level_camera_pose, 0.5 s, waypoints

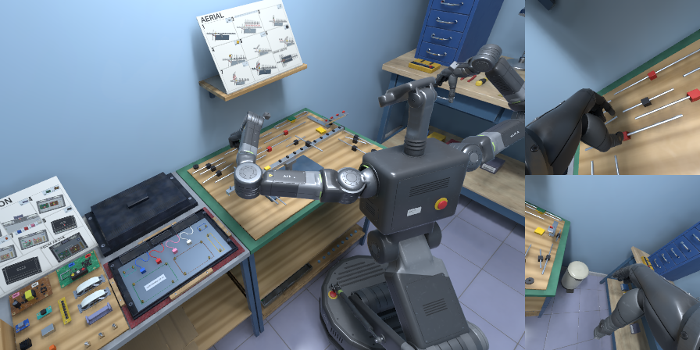R 715 613 1174, -2 99 10, -18 -11 98, 96, tips 15 -12 123, 21 106 124, 4 106 125, -13 107 122, -28 104 102. L -141 823 1125, 0 100 0, 73 0 -68, 22, tips 15 -21 124, 16 -72 126, 6 -44 74, -10 -40 66, -21 -40 59. Base. Camera 1739, -4 66 75, 100 6 0
R679653543498599510482489598096t500500500i500500500m500500500r500500500l500500500 L465706531500600500573500432022t500500500i500500500m500500500r500500500l500500500 B500500500

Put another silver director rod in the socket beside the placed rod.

R679653544498599510482490598096 L437712532500600500599500484022t500499500l500500499
